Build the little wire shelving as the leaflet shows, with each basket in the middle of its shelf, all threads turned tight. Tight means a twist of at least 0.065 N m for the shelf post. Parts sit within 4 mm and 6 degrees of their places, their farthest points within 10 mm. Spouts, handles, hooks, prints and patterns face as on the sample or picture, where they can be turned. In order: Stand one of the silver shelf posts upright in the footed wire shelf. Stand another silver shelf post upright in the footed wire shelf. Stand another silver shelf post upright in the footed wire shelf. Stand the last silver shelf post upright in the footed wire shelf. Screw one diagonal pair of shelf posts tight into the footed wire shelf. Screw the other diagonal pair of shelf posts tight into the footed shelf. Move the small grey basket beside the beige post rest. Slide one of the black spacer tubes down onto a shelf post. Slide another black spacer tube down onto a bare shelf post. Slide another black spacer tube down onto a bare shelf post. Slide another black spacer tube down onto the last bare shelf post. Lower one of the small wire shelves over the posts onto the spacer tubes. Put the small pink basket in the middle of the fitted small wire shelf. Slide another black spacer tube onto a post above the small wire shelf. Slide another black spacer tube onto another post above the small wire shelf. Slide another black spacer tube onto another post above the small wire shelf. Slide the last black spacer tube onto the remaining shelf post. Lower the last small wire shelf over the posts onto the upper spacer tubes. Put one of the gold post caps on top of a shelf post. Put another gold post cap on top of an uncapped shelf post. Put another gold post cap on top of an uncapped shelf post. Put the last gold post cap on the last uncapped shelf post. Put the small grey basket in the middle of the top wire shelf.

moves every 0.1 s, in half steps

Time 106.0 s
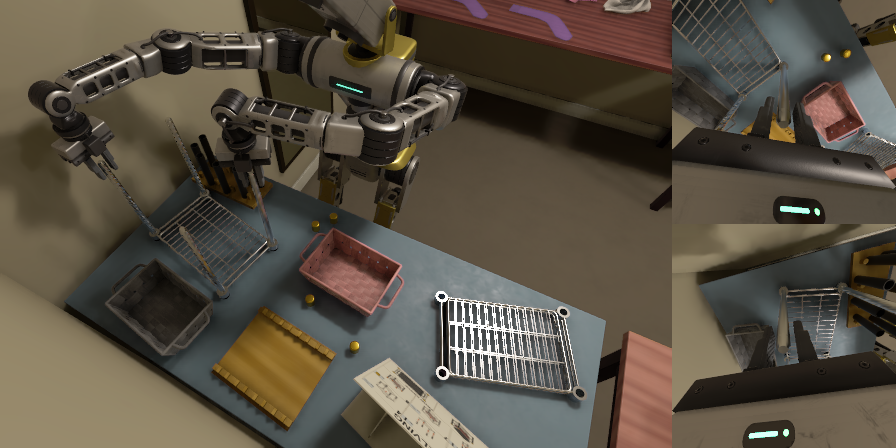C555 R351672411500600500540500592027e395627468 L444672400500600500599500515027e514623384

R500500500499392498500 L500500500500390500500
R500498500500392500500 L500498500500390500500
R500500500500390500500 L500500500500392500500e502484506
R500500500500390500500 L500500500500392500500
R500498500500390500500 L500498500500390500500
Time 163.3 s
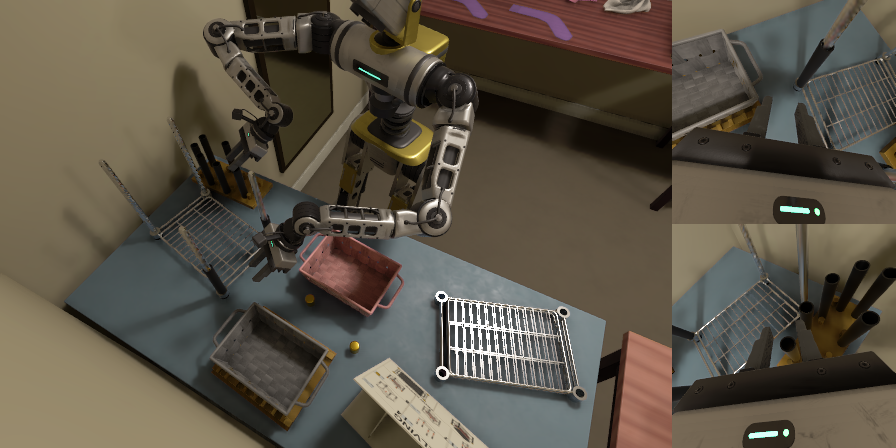C555 R414704447425562476470501595033e413644513 L440709359434572477467500595033e548681377

hold
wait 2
R502516499e500500492
R502532499
R502538499
R501538502
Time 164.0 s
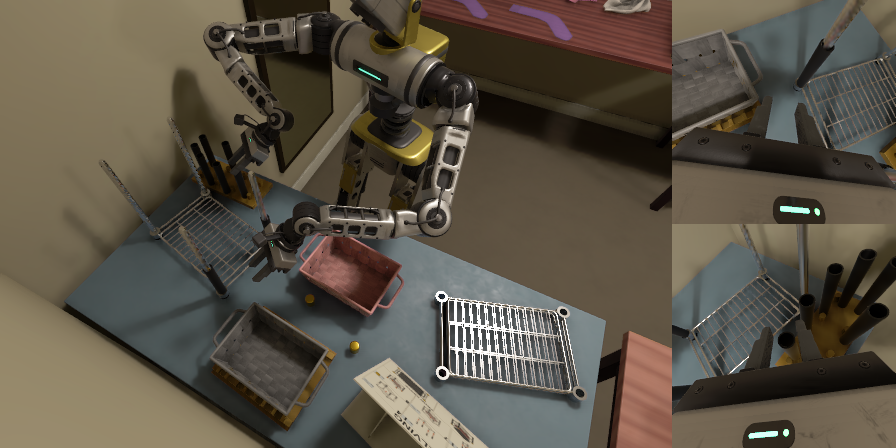C555 R414709446425562476470501595033e413647511 L440709359434572477467500595033e548681377

R501532502
R502524499
R500514500
hold
R500500500
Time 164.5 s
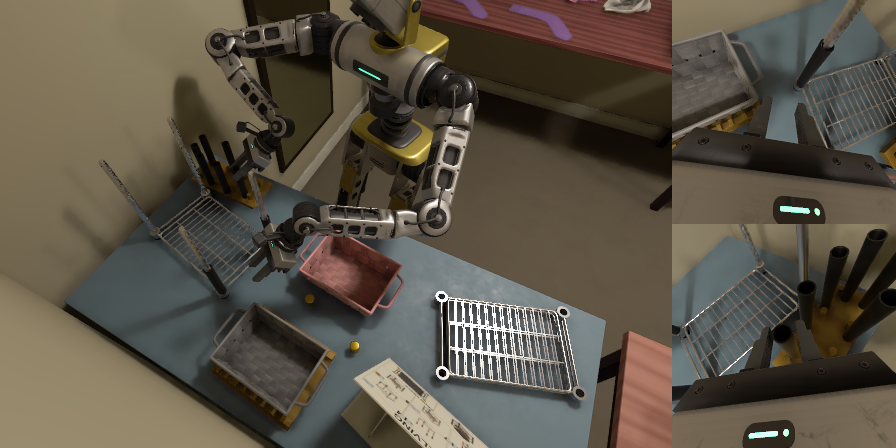C555 R414715447425562476470501595033e413650510 L440709359434572477467500595033e548681377

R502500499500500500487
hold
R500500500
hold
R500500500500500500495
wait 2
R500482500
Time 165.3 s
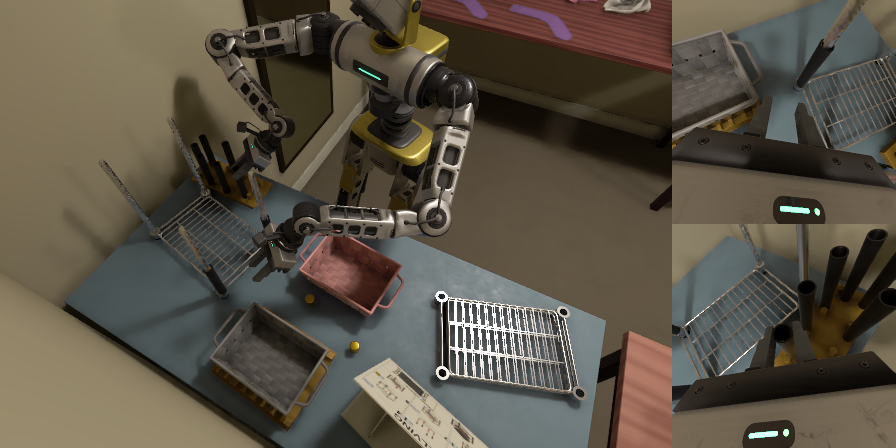C555 R414714447425562476470500595024e413650510 L440709359434572477467500595033e548681377

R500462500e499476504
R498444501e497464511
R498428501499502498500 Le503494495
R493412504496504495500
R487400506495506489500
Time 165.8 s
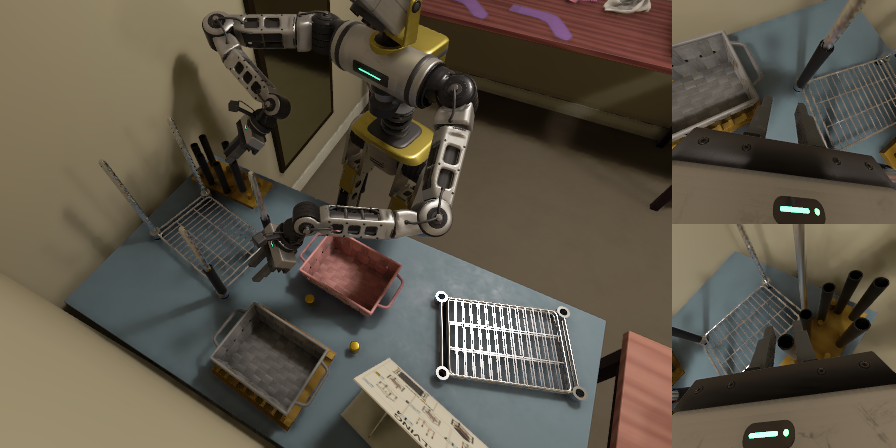C555 R413695447427564476472503596019e413640515 L440709358434572477467500595033e548680376

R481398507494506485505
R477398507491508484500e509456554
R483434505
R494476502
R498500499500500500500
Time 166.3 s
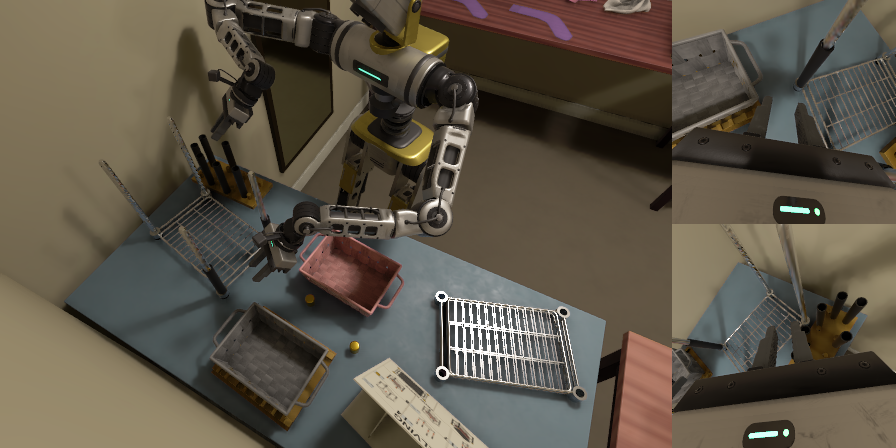C555 R409677448432569476476510597020e415632526 L440709359434572477467500595033e548680376

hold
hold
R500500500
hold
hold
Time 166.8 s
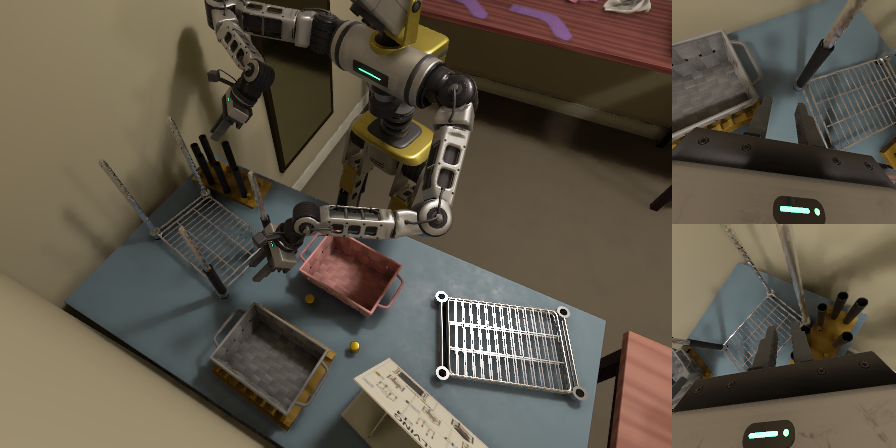C555 R409677448432569476476510597020e415632526 L440709359434572477467500595033e548680376

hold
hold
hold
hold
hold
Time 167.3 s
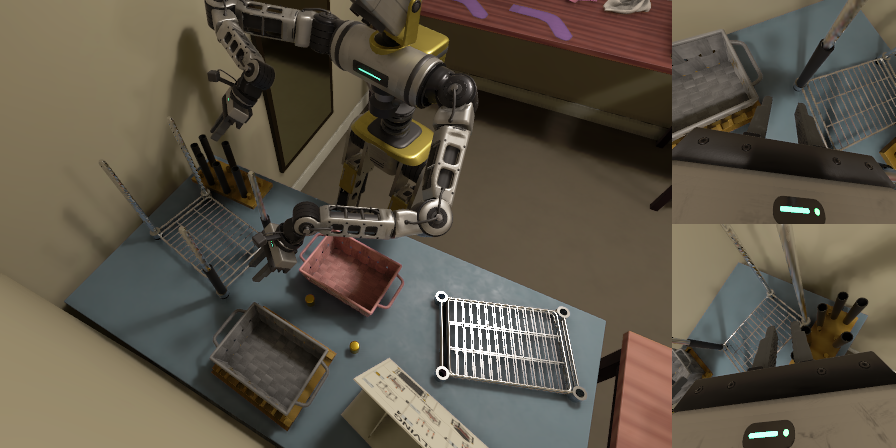C555 R409677448432569476476510597020e415632526 L440709359434572477467500595033e548680376

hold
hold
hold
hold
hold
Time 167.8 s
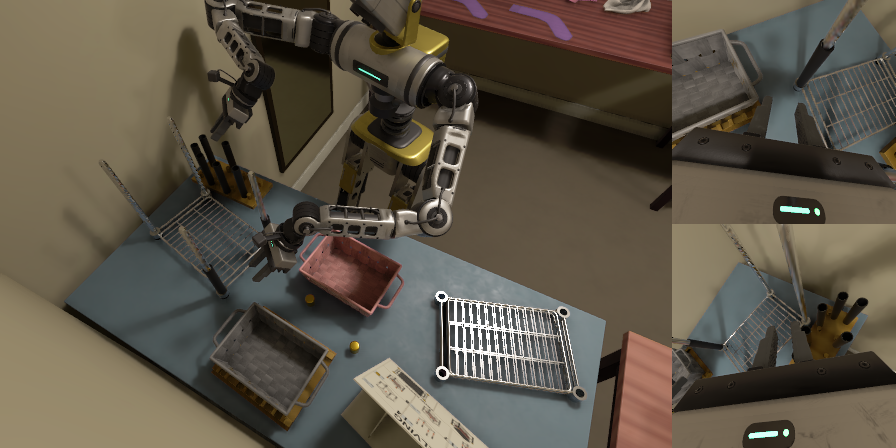C555 R409677448432569476476510597020e415632526 L440709359434572477467500595033e548680376

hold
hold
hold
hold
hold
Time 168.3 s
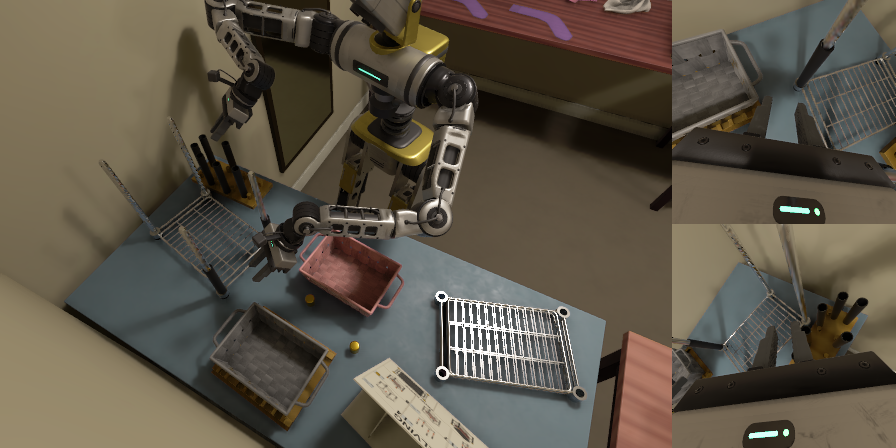C555 R409677448432569476476510597020e415632526 L440709359434572477467500595033e548680376

R504516499
R508534498501498502513
R512558497504492507500
R515576496506486513500
R515582496506484515500e496532470
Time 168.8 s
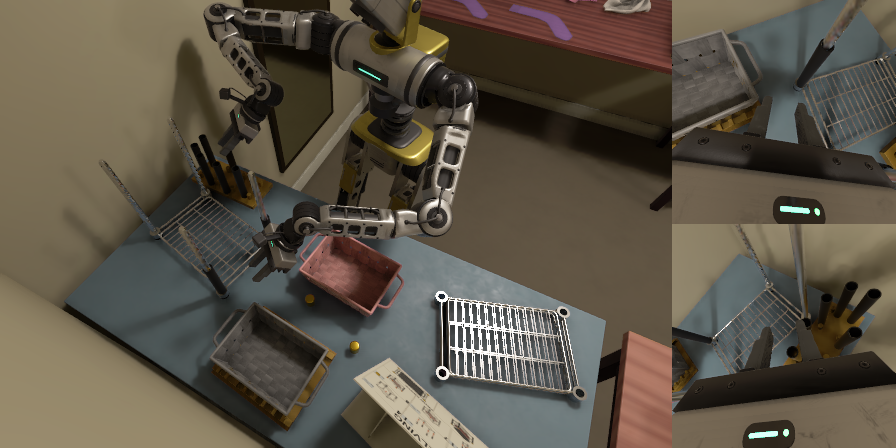C555 R412692447429565473469505595033e414638522 L440709359434572477467500595033e548680376

R513576494508484514500
R507558496505490509500
R502540499
R500520500
hold
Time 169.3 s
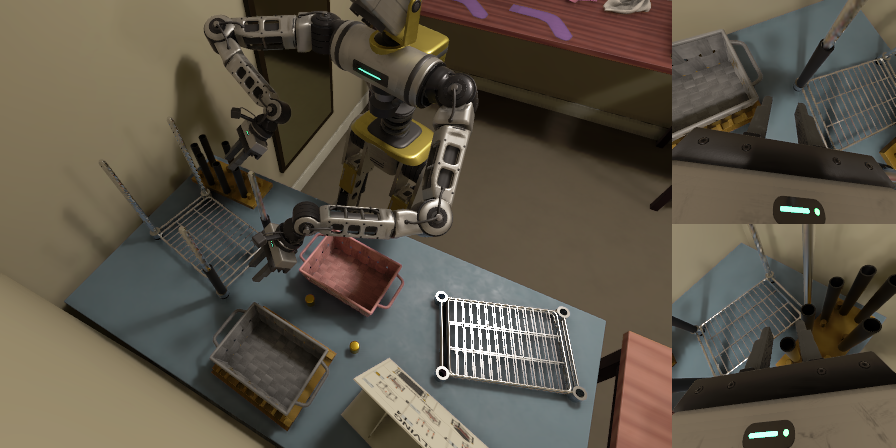C555 R413703447427562471463501593033e413644517 L440709359434572477467500595033e548680376

hold
hold
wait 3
R502516501
R502532501
R502540499
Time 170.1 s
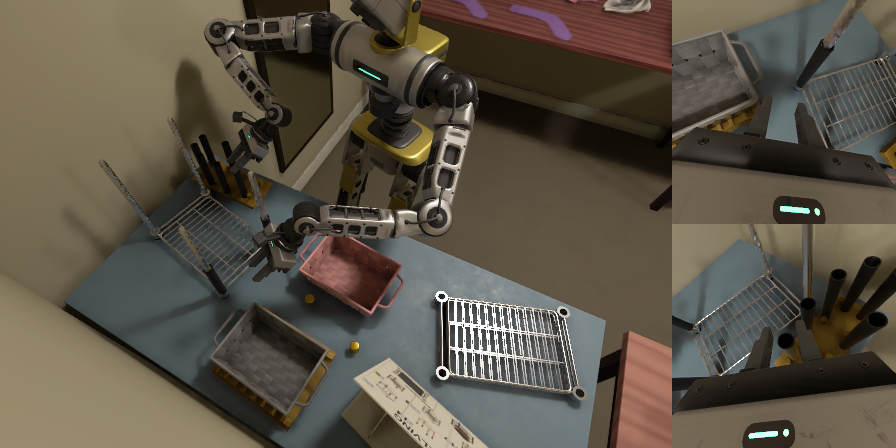C555 R414708447427562471463500593033e413646516 L440709359434572477467500595033e548680376

R502540499e501518487
R500534500e501514489
R500524500e501506489
R500512500e499504498
Re500502500
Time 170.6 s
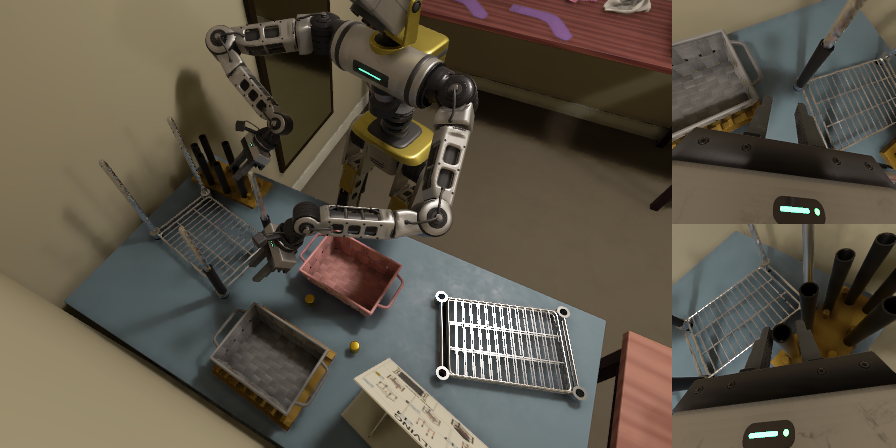C555 R414715447427562471463500593033e413649514 L440709359434572477467500595033e548680376

R500500500
R500500500501500502487
hold
hold
hold
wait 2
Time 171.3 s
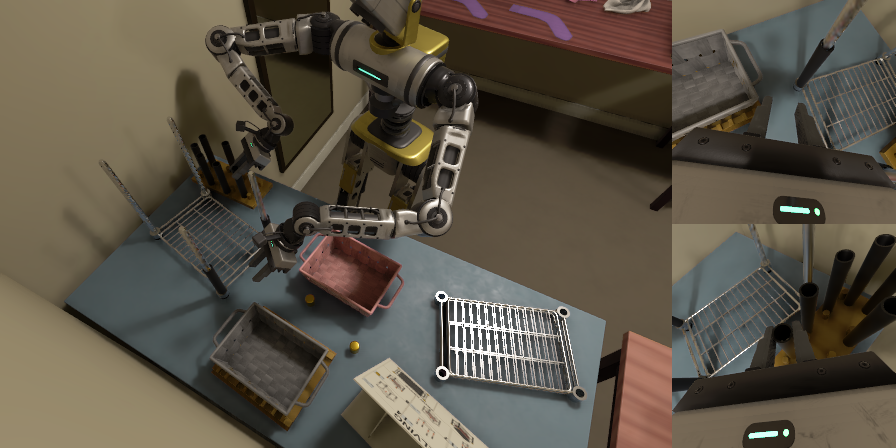C555 R414715447426561471463500593023e413649514 L440709359434572477467500595033e548680376

R500482500
R500462500
R500444500499500498500
R499430502
R493412504496502495500e503450532
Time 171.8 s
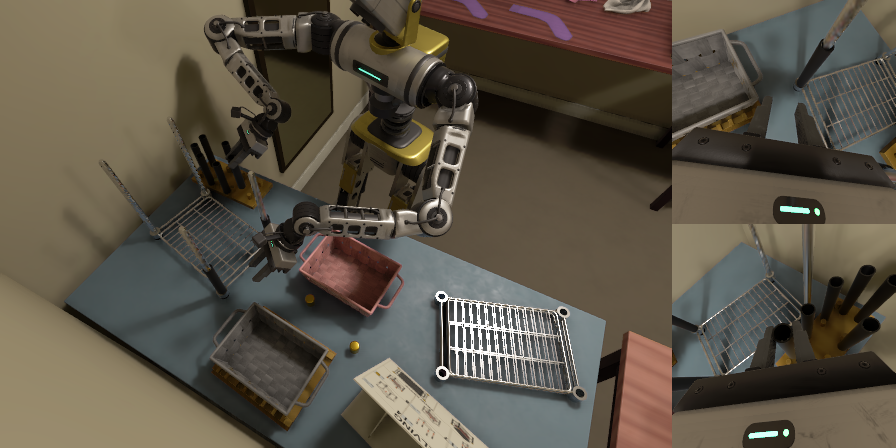C555 R413701447428562471463501593023e413644518 L440709359434572477467500595033e548680376

R487400506495506489500
R481396505492508486500
R477396507492508486500
R473394506492508486500
R470394504492506488500e514464535
